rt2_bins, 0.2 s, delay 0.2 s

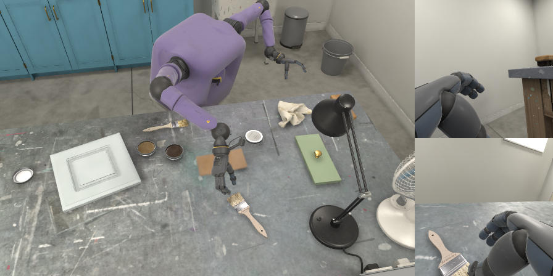R 662 -596 984, 57 -8 -82, 6 -99 14, 40, tips 18 18 106, 26 73 107, 7 73 107. L 492 367 841, 66 -39 -64, -74 -47 -48, 83, tips 17 15 102, 26 -96 105, 7 -96 105. Camera 1020 -1233 2010, -40 56 -73, 81 58 -1

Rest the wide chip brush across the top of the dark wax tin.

0 143 126 124 134 121 108 44 128 128 128 128 128 128 128 128 128 128 128 128 128 128 128 0 128 128 128 128 128 128 128 128 128
